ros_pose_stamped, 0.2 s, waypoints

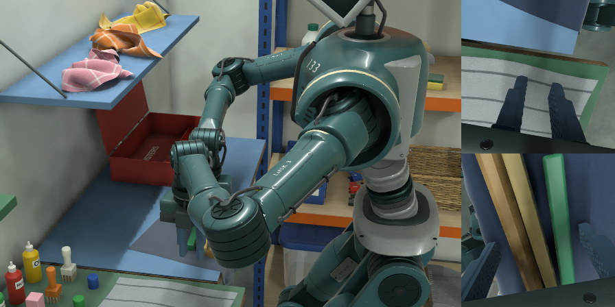R 346 30 26, 0 0 -100, 99 11 0, 84. L 333 226 83, 0 0 -100, -100 8 0, 24. Base. Camera 58 1268 799, 17 -89 -42, -98 -19 0
right_pose: {position: {x: 0.3465, y: 0.0299, z: 0.0256}, orientation: {x: 0.666, y: 0.746, z: -0.001, w: 0.000}}
right_gripper: {position: 0.0841}
left_pose: {position: {x: 0.3327, y: 0.2265, z: 0.0828}, orientation: {x: -0.678, y: 0.735, z: -0.002, w: 0.000}}
left_gripper: {position: 0.0243}
base: {forward: 0.0000, left: 0.0000, turn_left: 0.000}

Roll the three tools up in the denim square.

right_pose: {position: {x: 0.3484, y: 0.0303, z: 0.0167}, orientation: {x: 0.665, y: 0.747, z: -0.001, w: 0.001}}
left_pose: {position: {x: 0.3328, y: 0.2264, z: 0.0827}, orientation: {x: -0.678, y: 0.735, z: -0.002, w: 0.000}}
base: {forward: -0.0001, left: 0.0000, turn_left: 0.000}
